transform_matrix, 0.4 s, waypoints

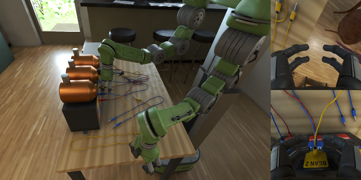R 576 -11 127, 10 0 -99, 2 100 1, 29, tips 18 -24 131, 18 22 130, -18 22 130, -18 -22 130. L 421 401 99, 0 0 -100, -49 87 0, 34, tips 18 24 131, 18 -25 131, -18 -25 130, -18 25 131. Base. Camera 519 620 672, -14 -74 -66, -99 13 6
right matrix: -0.995 0.019 0.101 0.576 0.020 1.000 0.005 -0.011 -0.101 0.007 -0.995 0.127; gripper: 0.029; thumb: 0.018 -0.024 0.131; index: 0.018 0.022 0.130; middle: -0.018 0.022 0.130; ring: -0.018 -0.022 0.130
left matrix: -0.873 -0.487 -0.002 0.421 -0.487 0.873 -0.001 0.401 0.002 0.000 -1.000 0.099; gripper: 0.034; thumb: 0.018 0.024 0.131; index: 0.018 -0.025 0.131; middle: -0.018 -0.025 0.130; ring: -0.018 0.025 0.131
base: 0.000 0.000 0.000

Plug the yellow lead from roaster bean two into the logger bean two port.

right matrix: -0.993 0.073 0.090 0.525 0.073 0.997 0.002 -0.012 -0.090 0.008 -0.996 0.147; gripper: 0.033; thumb: 0.018 -0.025 0.131; index: 0.018 0.025 0.131; middle: -0.018 0.025 0.131; ring: -0.018 -0.024 0.130
left matrix: -0.873 -0.487 -0.001 0.420 -0.487 0.873 -0.001 0.401 0.001 0.000 -1.000 0.099; gripper: 0.033; index: 0.018 -0.026 0.131; ring: -0.018 0.024 0.131
